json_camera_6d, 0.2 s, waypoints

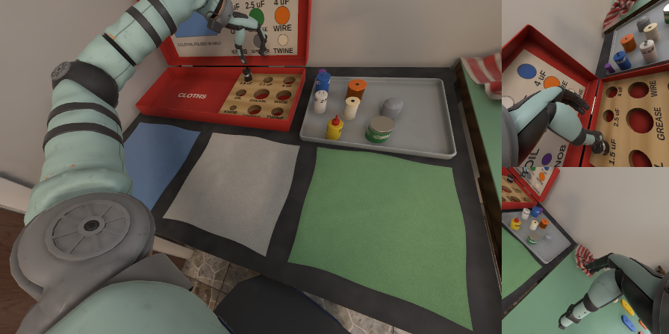R 371 -22 62, 20 53 82, 33 -83 45, 81, tips 13 -10 103, 18 89 104, 3 90 105. L 6 -310 535, 20 53 83, -86 49 -11, 43, tips 12 -11 105, 17 -67 106, 3 -68 106. Base. Head 38 42. Camera 387, -20 -53 -83
{"right": {"position": [0.371, -0.022, 0.062], "rotation": [-0.922, -0.181, 0.343, 0.330, -0.830, 0.450], "gripper": 0.081, "thumb": [0.013, -0.010, 0.103], "index": [0.018, 0.089, 0.104], "middle": [0.003, 0.090, 0.105]}, "left": {"position": [0.006, -0.310, 0.535], "rotation": [0.463, 0.692, -0.553, -0.864, 0.492, -0.107], "gripper": 0.043, "thumb": [0.012, -0.011, 0.105], "index": [0.017, -0.067, 0.106], "middle": [0.003, -0.068, 0.106]}, "base": [0.000, 0.000, 0.000], "head": [0.662, 0.734]}

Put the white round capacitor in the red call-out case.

{"right": {"position": [0.370, -0.022, 0.062], "rotation": [-0.922, -0.181, 0.342, 0.330, -0.830, 0.450], "gripper": 0.081, "thumb": [0.013, -0.010, 0.103], "index": [0.018, 0.089, 0.104], "middle": [0.003, 0.090, 0.105]}, "left": {"position": [0.033, -0.292, 0.517], "rotation": [0.461, 0.692, -0.556, -0.864, 0.492, -0.105], "gripper": 0.044, "thumb": [0.012, -0.011, 0.105], "index": [0.017, -0.067, 0.106], "middle": [0.003, -0.068, 0.106]}, "base": [0.000, 0.000, 0.000], "head": [0.664, 0.731]}
